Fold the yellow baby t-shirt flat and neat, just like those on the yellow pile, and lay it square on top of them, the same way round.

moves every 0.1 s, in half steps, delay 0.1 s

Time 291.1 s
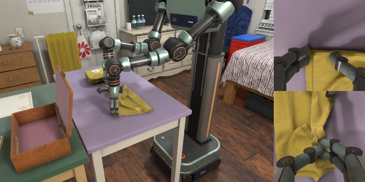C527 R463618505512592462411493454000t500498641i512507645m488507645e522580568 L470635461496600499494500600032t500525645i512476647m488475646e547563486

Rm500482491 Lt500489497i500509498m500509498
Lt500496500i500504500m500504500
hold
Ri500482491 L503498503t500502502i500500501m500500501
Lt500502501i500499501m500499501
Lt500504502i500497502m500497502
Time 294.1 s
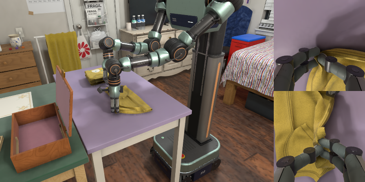C527 R463618505512592462411493454000t500498641i512507645m488507645e522580568 L470634463494600502491498600000t500505641i512493645m488492644e549566488

L509486495508490509500
L509484495508490512500
R503500500 L509484492508490512500
R503500500498500501500 L510484494508490512500
R503500500 L512484495507488515500
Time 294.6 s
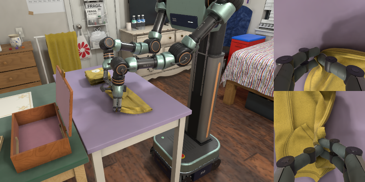C527 R463619505512592462412492454000t500498641i512507645m488507645e523580569 L471631461484598507483490598000t500505641i512493645m488493644e556572487

R503500503 L512482495506486516500
R503500503498500501500 L515482495504486517500
R504500502 L516482497504484520500
R504500502498500501500 L518482500504484520500
R503500500 L518484500504484520500
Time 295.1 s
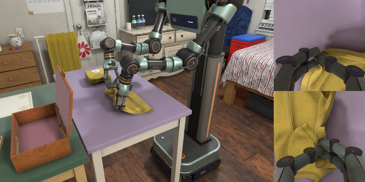C527 R463619505511591461412491454000t500498641i512507645m488507645e524581570 L475626459466594508472481594000t500505641i512493645m488493644e567580491

R503502500498498501500 L520488501504484520500
L520490501504484520500
R503500503497500500500 L520494501504486520500
R503500503 L520498504503486519500
L519500507502486517500
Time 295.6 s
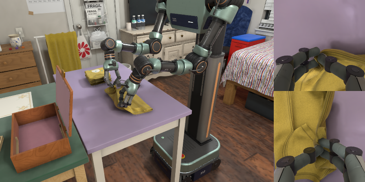C527 R464620505511591459412490454000t500498641i512507645m488507645e524581570 L479624460448585506463472588000t500505641i512493645m488493644e579586495

L521500509502488517500
L521500509502490517500
L519500507500488516500
L519502507499488514500
L518502508499490514500
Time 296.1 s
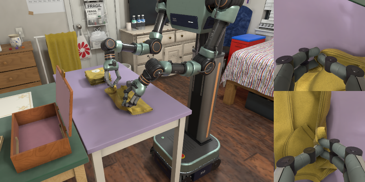C527 R464620505511591459412490454000t500498641i512507645m488507645e524581570 L484624461436576500458465583000t500505641i512493645m488493644e591589502

L516500510500492513500
L515500508502492511500
L514500507501494510500
L514500507499494508500
hold
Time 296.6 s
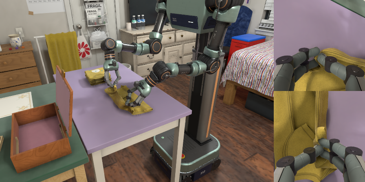C527 R464620505511591459412490454000t500498641i512507645m488507645e524581570 L487624463428569495456460580000t500505641i512493645m488493644e598590508

hold
hold
hold
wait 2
R504500502 L504500502
R505502503496500498500 L505502503
